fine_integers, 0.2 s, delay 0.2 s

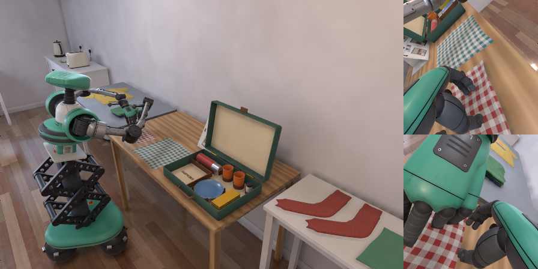R 559 31 91, -4 1 -100, 9 100 0, 44, tips 15 17 125, 24 76 125, 6 77 126, -10 40 66, -21 39 59. L 463 37 90, 5 0 -100, -5 100 -1, 43, tips 15 -18 124, 23 -76 125, 6 -76 126, -10 -40 66, -21 -39 60. Base. Camera -277 -1731 973, 56 69 -47, 77 -63 -1
55936,3147,9097,-1390,-30940,-78,4416,1517,1725,12464,2351,7613,12531,603,7669,12558,-1004,4038,6577,-2120,3901,5928,46256,3701,9049,-732,30956,-92,4344,1473,-1764,12440,2331,-7595,12519,632,-7622,12551,-971,-4013,6589,-2150,-3921,5960,0,0,0

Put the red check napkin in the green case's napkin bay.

55572,3515,8952,-309,-30964,-53,4435,1536,1684,12466,2360,7581,12610,600,7675,12555,-1010,4065,6516,-2087,3904,5926,46252,3273,8952,349,30968,-117,4350,1481,-1749,12441,2329,-7601,12517,634,-7629,12547,-976,-4018,6542,-2174,-3950,5891,5,-1,-1
